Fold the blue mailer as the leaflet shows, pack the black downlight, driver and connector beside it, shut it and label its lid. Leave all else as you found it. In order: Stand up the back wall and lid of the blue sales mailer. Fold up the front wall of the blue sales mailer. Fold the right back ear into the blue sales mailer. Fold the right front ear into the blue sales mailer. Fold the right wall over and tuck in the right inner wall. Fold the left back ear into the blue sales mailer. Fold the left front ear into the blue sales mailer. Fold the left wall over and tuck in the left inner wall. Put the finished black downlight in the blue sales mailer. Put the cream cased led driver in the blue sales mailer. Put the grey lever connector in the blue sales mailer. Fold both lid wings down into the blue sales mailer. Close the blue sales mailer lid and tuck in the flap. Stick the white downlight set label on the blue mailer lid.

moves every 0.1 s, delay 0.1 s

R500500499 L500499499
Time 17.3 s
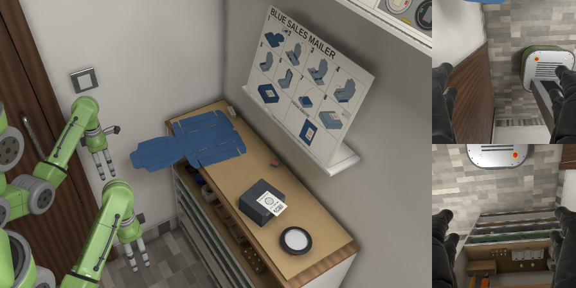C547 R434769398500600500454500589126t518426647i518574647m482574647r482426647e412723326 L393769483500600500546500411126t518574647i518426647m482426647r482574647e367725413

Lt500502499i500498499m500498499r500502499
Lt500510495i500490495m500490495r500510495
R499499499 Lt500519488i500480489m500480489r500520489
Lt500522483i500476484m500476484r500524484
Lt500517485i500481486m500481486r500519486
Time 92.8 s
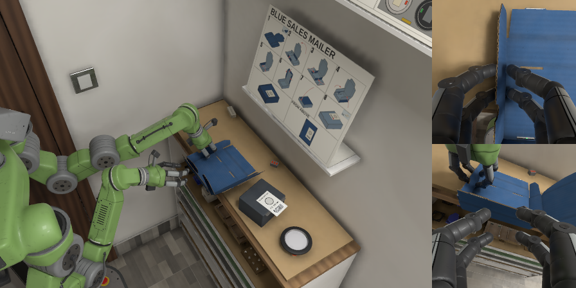C547 R465771471574547548565470430031t519476647i518523647m482523647r482477647e396788384 L488787513529593523556503417008t518509647i518485646m482489647r482511647e399750476

Lt500496500i500505500m500506500r500495500
Li500505500r500495500
Li500501500m500503499r500498499
Lt500486492i500520490m500521488r500479488
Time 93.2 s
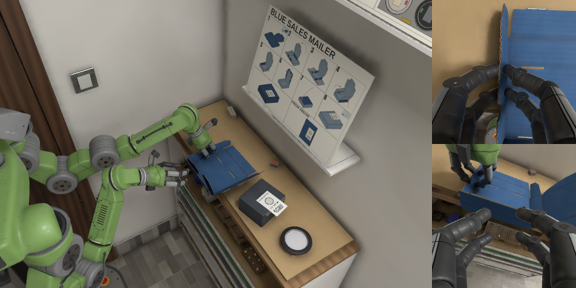C547 R465771471574547548565470430031t519476647i518523647m482523647r482477647e396788384 L488786513529593523556503417000t518505647i518489647m482492648r482508648e399750476

Lt500475483i500535477m500536474r500464474
Lt500488492i500521490m500524485r500476485
Lt500486487i500517491m500509494r500490494
Lt500483484m500511494r500487493
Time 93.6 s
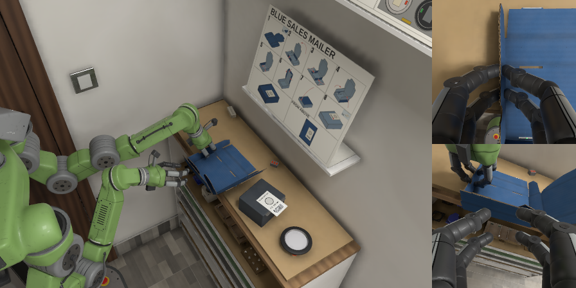C547 R465771471574547548565470430031t519476647i518523647m482523647r482477647e396788384 L488787513529593523556503417000t518503644i518490646m482493646r482506646e399750476

Lt500482484
Lt500485487m500512494
Lt500489490i500520490
Lt500491493m500513493
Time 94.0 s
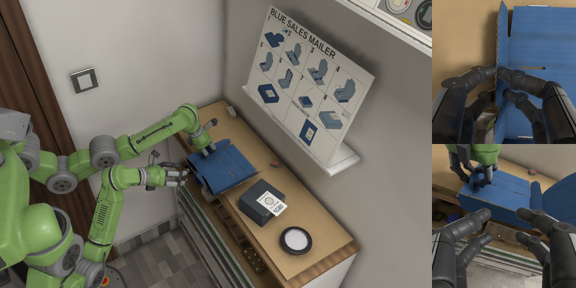C547 R465771471574547548565470430031t519476647i518523647m482523647r482477647e396788384 L488787513529593523556503417000t518498638i518488646m482492646r482505645e399750476

hold
hold
hold
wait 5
R509502496494495493500 L509499499500499500500
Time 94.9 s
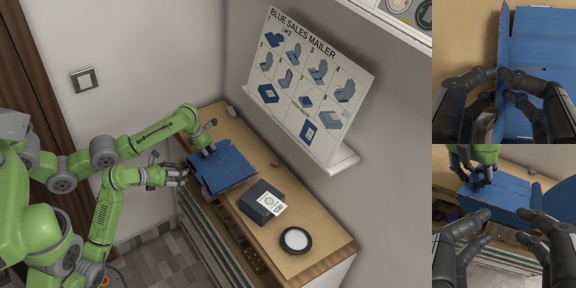C547 R465771471574547548565470430031t519476647i518523647m482523647r482477647e396788384 L488787513529593523556503417000t518499638i518488646m482492646r482505645e399750476

R518505492488490486500 L519499498500497500500
R524508489485489483500 L524499497
R523508489485489482500 L523499497501497499500
R522509489484489481500 L520499496
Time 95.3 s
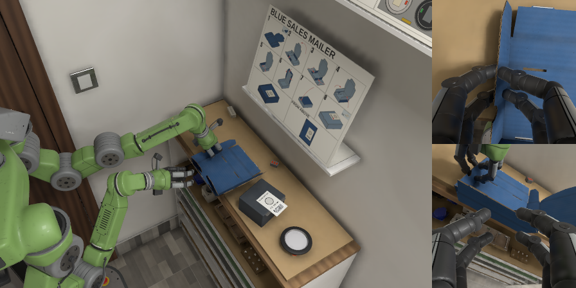C547 R473773468576541550565448445031t519476647i518523647m482523647r482477647e396791380 L496787513528593524558504419000t518499638i518489646m482491646r482505644e407745476

R520509490482489480500 L516499494500498499500
R518510490481490479500 L513499492
R517511490481490477500 L511499492500500499500
R517513490481491477500 L509500491
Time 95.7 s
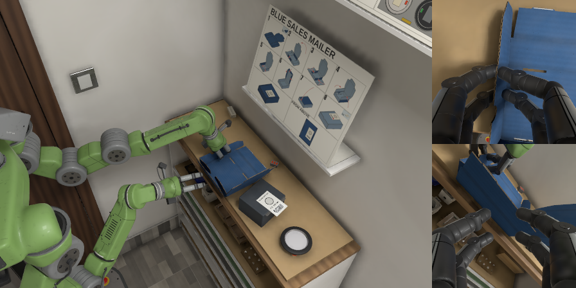C547 R480776465578534553555423468031t519476647i518523647m482523647r482477647e394794376 L502787511527593525560503420000t518499638i518489646m482491646r482504644e411742476

R515512491481492477500 L507500490500502499500
R513510491483493479500 L506500489
R511509492485494482500 L505500490501502500500
R510507492489495487500 L505500491501502500500
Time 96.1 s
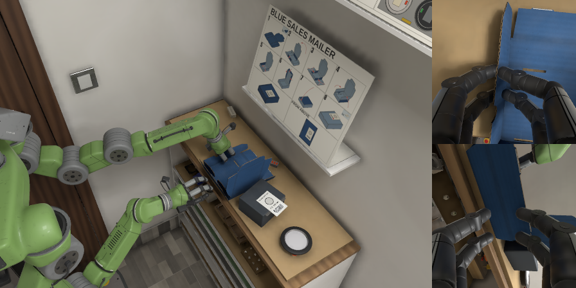C547 R488781461581521555526404498031t519476647i518523647m482523647r482477647e391798372 L506787507528593524558503419000t518499638i518489646m482491646r482504644e414740474

R508505493492497491500 L504499492500503499500
R505502494495498494500 L503500493500503499500
R503501495 L503499494500503499500
R503500495499500499500 L503500494500503500500
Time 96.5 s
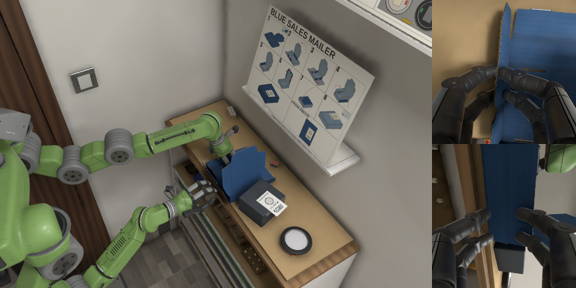C547 R491783459580517557514401509031t519476647i518523647m482523647r482477647e390798371 L508787504529593524555504416000t518499638i518489646m482491646r482504644e415740473

R502499496 L503500493500503499500
R501500497 Le504513499
L501500496t500489492
L501500497t500488489m500514493r500490494
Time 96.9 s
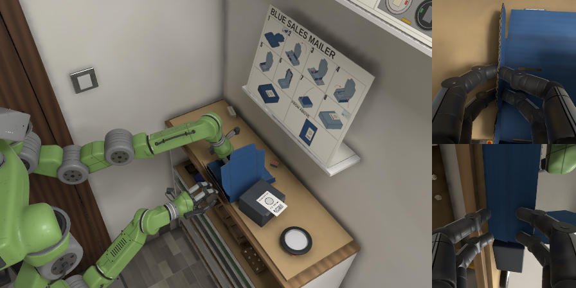C547 R492783458580517557514401510031t519476647i518523647m482523647r482477647e390798371 L509787503530593523552504415000t518500638i518488646m482489646r482502644e415740473

R500499499 L501500497499500500500t500487487i500519491
Lt500487486i500518491m500513494r500490494
Lt500487486m500513494
Lt500488487m500513494r500490494
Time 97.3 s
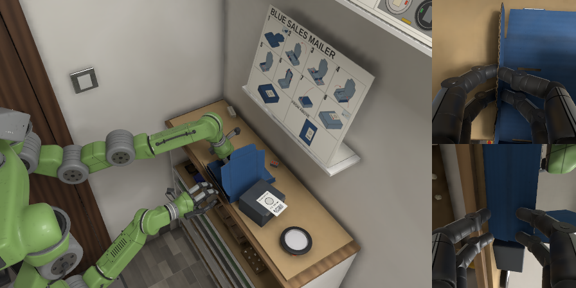C547 R492783457581517557514401510031t519476647i518523647m482523647r482477647e390798371 L509787503530593523552504415000t518499635i518488646m482488645r482501643e416741473

hold
R499499499
hold
hold
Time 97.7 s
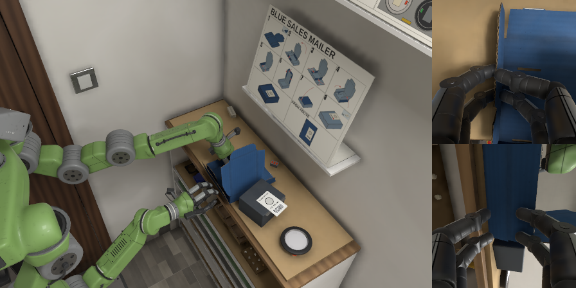C547 R492783457581517557514401510031t519476647i518523647m482523647r482477647e390798371 L509787503530593523552504415000t518496631i518486646m482487645r482500642e416741473

hold
R500499499 Lt500506501m500514494
Lt500527513i500519491m500513494r500490494
Lt500530515i500518492m500512494r500489493
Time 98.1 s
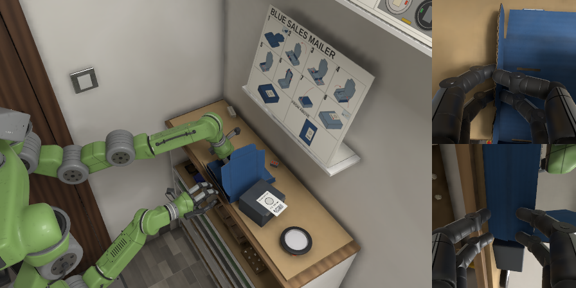C547 R492783457581517557514401510031t519476647i518523647m482523647r482477647e390798371 L509787502530593523552504415000t519498629i518488645m482487645r482500642e416741472

Lt500532512i500514493r500487491
Lt500504502m500510495
Lt500489497i500514494
Lt500483495
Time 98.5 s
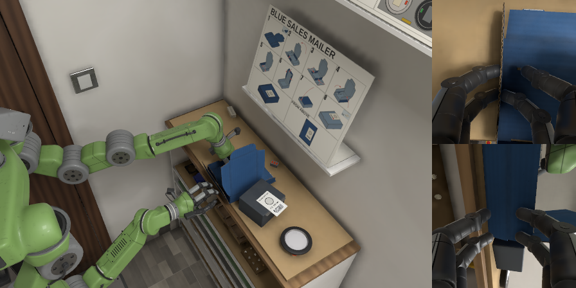C547 R492783457581517557514401510031t519476647i518523647m482523647r482477647e390798371 L509787502530593522553504415022t519528644i518490644m482488644r482501642e416741473

hold
hold
hold
R501496507502503497500e501499501 Le502507500
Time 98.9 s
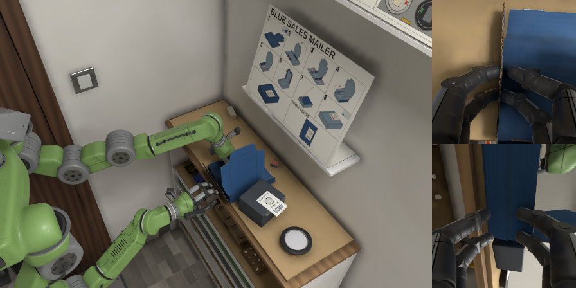C547 R492783457581517557514401510031t519476647i518523647m482523647r482477647e390798370 L509787502530593522553503415006t519512639i518490644m482488644r482501641e416741473

R503492514504506494500
R505491517503506494500
R508492515502505497500
R509493512500503501500
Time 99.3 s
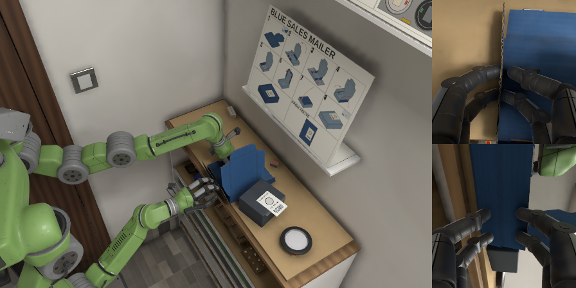C547 R494781462585510552509401506031t519476647i518523647m482523647r482477647e393799373 L509787502530593522553503415006t519511639i518490644m482488644r482501641e416743473

R509493508498502505500m500501500
R510495507495501509500e516493519 Le501499500
R510496507492500513500i500503501m500504501e519489521
R509497507490500517500i500506502
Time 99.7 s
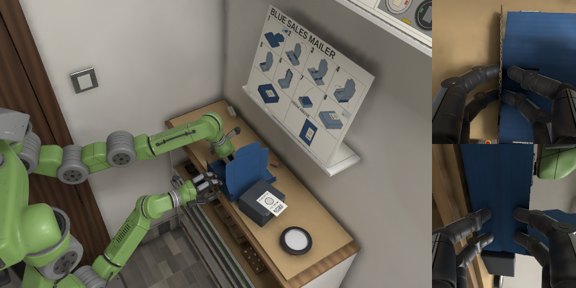C547 R497778465586516549514401507027t519476647i518519645m482521646r482477647e398797379 L510786502530593523553503415007t519511639i518489645m482489644r482502641e416742473

R508497506489500520500i500508503m500505501
R506499505489499521500i500510504
R506498505488499522500i500511504m500504501 Lt500498499
R506499505488500522500i500513504 Lm500508496r500485491
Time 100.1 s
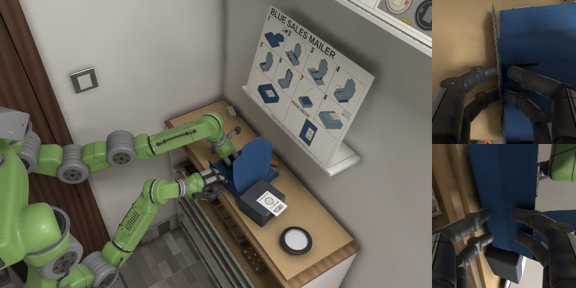C547 R500778466577546544540411522026t519476647i518517645m482524646r482477647e408787391 L510786502531592523553503415009t519511639i518487646m482491643r482504642e416741473

R506501506487500522500i500513503m500499500 Lt500499500i500518492r500485491
R506502506487500523500i500513503 Lm500507496r500486491
R506503506487500523500i500513503
R506504505487500523500i500514503 Lr500485491
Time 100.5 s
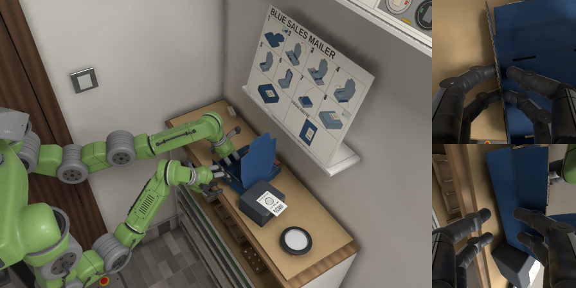C547 R501779467563569536560428534028t519476647i518520646m482525647r482477647e417777398 L510786502531592523553503415008t519510638i518486646m482492642r482505643e416741473

R506507506487499522500i500516503m500499500 Lm500505497
R506509505488500522500i500518503
R505512505489500520500i500519502
R505510504491500514500i500518501
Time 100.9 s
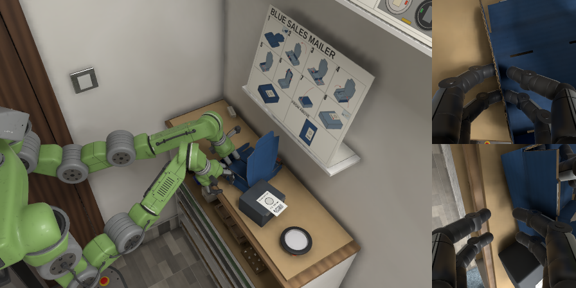C547 R502781468540588524577453544028t519476647i518520648m482524647r482477647e428762407 L510786503531592523554503416010t519510638i518484647m482492641r482506642e416741473

Ri500515500
R503506502497501505500i500513499
Ri500512499
Ri500511498
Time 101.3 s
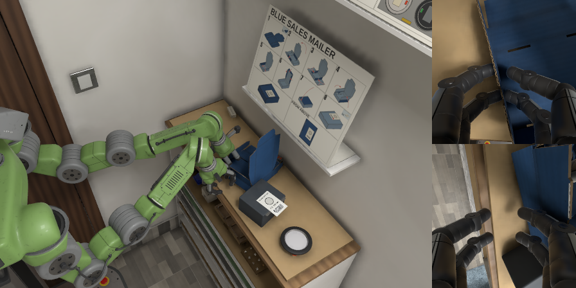C547 R502782468532593519580462547034t519476647i518526649m482524647r482477647e431757409 L510786503531592523554503416011t519510638i518483647m482492641r482506642e416741473

R502505502
R498503497498500503500i500511499 L498504497500499501500
R494500492499499501500i500511499 L498504498500497501500
R494496489502497498500i500507499 L497503498500495500500
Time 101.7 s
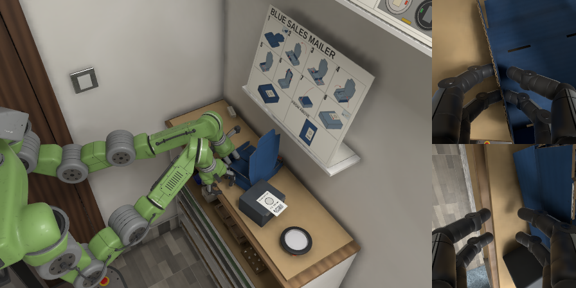C547 R502783468532593520580462547038t519476647i518530647m482524647r482477647e430759408 L510786503530592523555503417011t519510638i518484647m482492641r482506642e416741473

R495493487504494495500i500503499 L495501498500494500500
R496493486506491492500i500501500 L493500497501493500500
R497494487508489490500i500500501 L492500497501493500500
R499496487509488488500i500499501 L491501496500493500500m500507496r500486492
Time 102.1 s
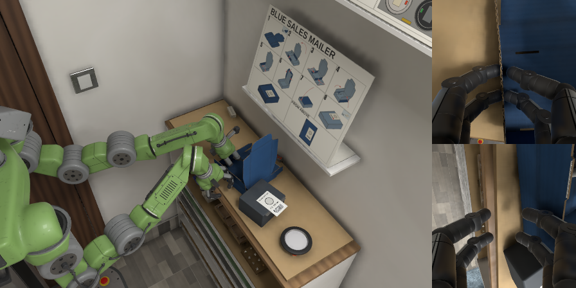C547 R501781463537589527573454550039t519476647i518531646m482524647r482477647e426763402 L509787503528592526562503422004t519510638i518490645m482492641r482505642e416741472

R499497487511489487500i500498501 L490501496500493500500m500508495
R497498486512490486500i500497501 L490502494501494500500m500509495
R495499486512492486500i500497500 L489501493501495500500m500509495r500487493
R493499487512495486500i500497500 L489500493500495500500i500510495m500510494
